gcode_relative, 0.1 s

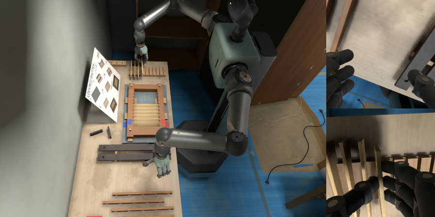R 531 -352 79, -8 -1 -100, -100 -2 8, 0, tips 0 -9 144, 23 8 146, 0 8 146, -23 8 146. L 454 504 136, 0 -1 -100, 36 -93 0, 72, tips 0 46 145, 23 -44 147, 0 -44 146, -23 -44 147. Base. Camera 565 969 1289, -11 -58 -81, -99 7 9

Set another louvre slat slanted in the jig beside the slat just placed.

T1 G91 G1 X0.4 Y12.8 Z9.6 A0.3 B-1.7 C4.1 S0.0
T2 G91 G1 X0.0 Y0.0 Z0.0 A0.0 B0.0 C0.0 S72.2
